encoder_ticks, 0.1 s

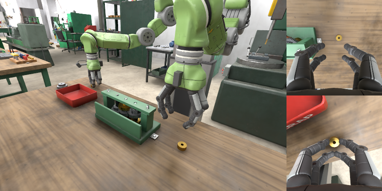R joints 35 -33 72 55 142 115 -142, 366 -397 859, 0 0 -100, -36 -93 0, 21, tips 18 -18 147, 18 19 147, -18 6 142, -18 -5 142. L joints 0 -10 63 57 125 142 33, 510 196 958, 1 0 -100, 4 100 0, 49, tips 18 33 146, 18 -32 147, -18 -31 147, -18 31 147. Torso joints 791. Base. Camera 832 311 1176, -72 -54 -44, -61 79 3
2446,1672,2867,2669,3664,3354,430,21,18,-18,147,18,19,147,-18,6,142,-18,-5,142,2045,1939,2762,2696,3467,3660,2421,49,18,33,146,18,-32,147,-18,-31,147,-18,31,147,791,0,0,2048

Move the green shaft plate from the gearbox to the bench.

2447,1673,2866,2669,3664,3354,430,7,19,1,139,19,-10,134,-18,-7,135,-18,8,135,1972,1931,2829,2647,3451,3682,2239,49,18,33,146,18,-32,147,-18,-32,147,-18,32,147,791,0,0,2048
